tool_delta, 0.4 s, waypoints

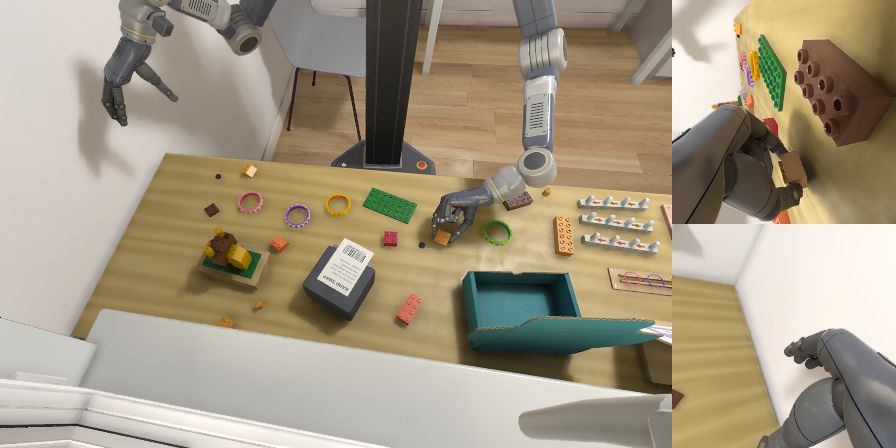R -447 492 589, -1 99 -10, -77 -7 -63, 96, tips 15 -12 123, 21 106 124, 4 106 125, -13 107 122, -28 104 102. L 209 738 385, -37 67 -65, 87 0 -50, 15, tips 14 -27 124, 15 -69 125, 7 -45 63, -10 -43 56, -22 -42 51. Base. Camera 1521, -6 87 50, 100 7 0

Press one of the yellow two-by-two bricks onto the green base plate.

R500500500500500500500 L506500501500500500499t500501500i500499500m500500500r500500500l500500500
